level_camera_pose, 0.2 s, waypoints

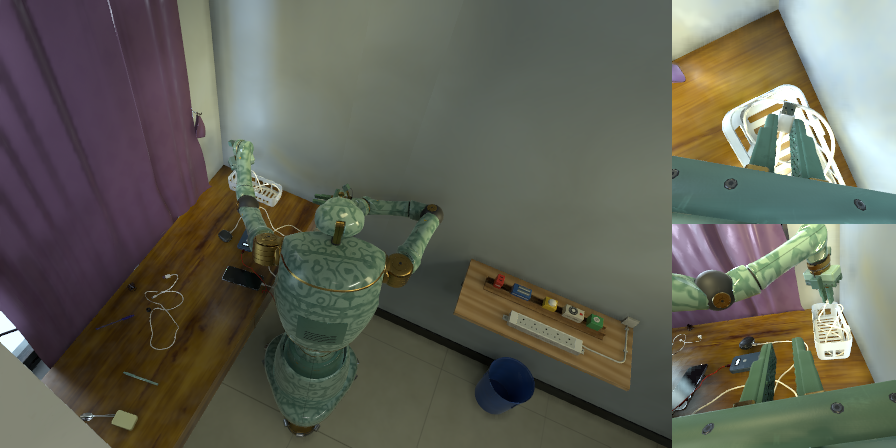R 112 1632 1355, -95 18 26, 26 -2 96, 19. L -248 1772 1611, -13 96 25, 89 0 46, 14. Base. Camera 2120, 10 80 60, 99 -12 0
R528908589405518526526498596019 L438943653487596525589500546014 B500500500

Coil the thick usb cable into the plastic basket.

L438946652488597523589500546005
